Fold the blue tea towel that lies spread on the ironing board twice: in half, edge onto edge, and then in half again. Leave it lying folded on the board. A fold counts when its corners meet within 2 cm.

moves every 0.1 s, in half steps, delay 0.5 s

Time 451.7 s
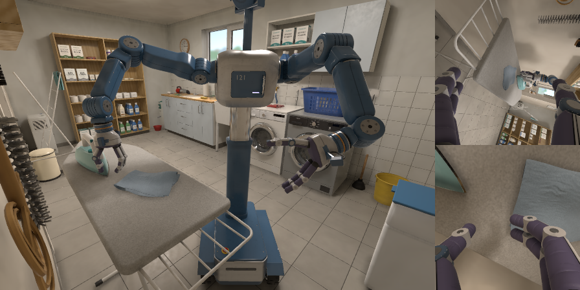C520 R400581426511599496599489504050t500445646i512512647m488511647e404473497 L543555378409541496459409499126t500576646i512426647m488426647e595474444

R498492525495474489500
R498492525495476489500
R497490522497484493500
hold
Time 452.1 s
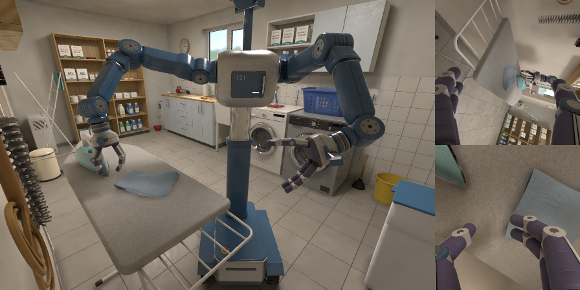C520 R399581428521598496595481524050t500445646i512512647m488511647e403475499 L543555378409541496459409499126t500576646i512426647m488426647e595474444

hold
hold
R514484512505514506500
R527478504511526512500
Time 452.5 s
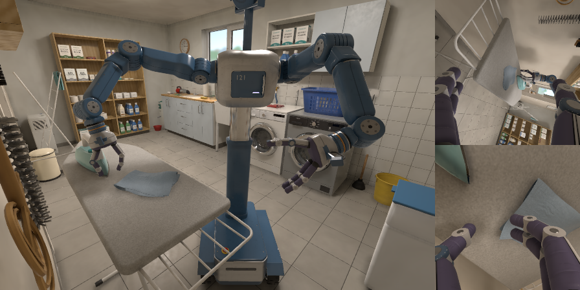C520 R399581429528596496588476540050t500445646i512512647m488511647e404476498 L543555378409541496459409499126t500576646i512426647m488426647e595474444

R535476502514532515500
R536476500514534515500
R536478498514534515500
R535480495513534513500
